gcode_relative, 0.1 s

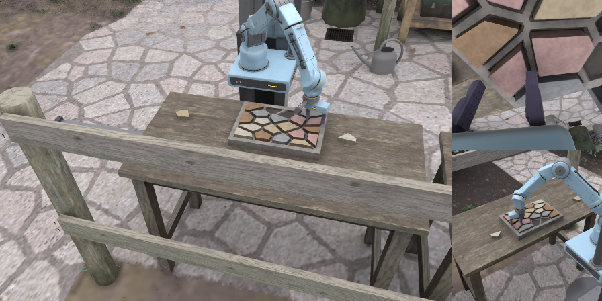R 478 358 74, 1 0 -100, -23 -97 -1, 58. Base. Camera 1855 490 1184, -68 -26 -69, -31 95 -6

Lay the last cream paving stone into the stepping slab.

G91 G1 X1.8 Y16.5 Z0.9 A0.1 B0.0 C-3.3 S71.7
